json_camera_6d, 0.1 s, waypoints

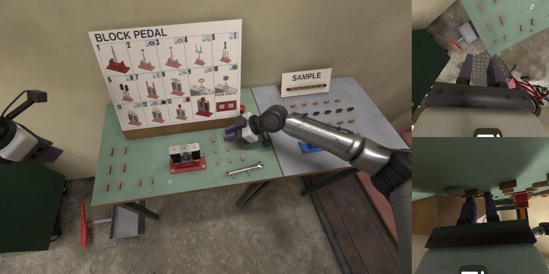R 89 -9 676, -71 28 65, -11 86 -50, 20. L -387 34 444, 9 36 93, 85 46 -26, 31. Base. Head -8 60. Camera 604, 0 -50 -87
{"right": {"position": [0.089, -0.009, 0.676], "rotation": [0.700, 0.422, 0.576, -0.111, 0.861, -0.496], "gripper": 0.020}, "left": {"position": [-0.387, 0.034, 0.444], "rotation": [0.521, -0.811, 0.267, 0.849, 0.459, -0.264], "gripper": 0.031}, "base": [0.000, 0.000, 0.000], "head": [-0.144, 1.049]}

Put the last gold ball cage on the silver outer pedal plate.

{"right": {"position": [0.087, -0.021, 0.652], "rotation": [0.704, 0.417, 0.575, -0.107, 0.862, -0.495], "gripper": 0.018}, "left": {"position": [-0.387, 0.034, 0.444], "rotation": [0.521, -0.811, 0.267, 0.849, 0.459, -0.264], "gripper": 0.031}, "base": [0.000, 0.000, 0.001], "head": [-0.144, 1.049]}
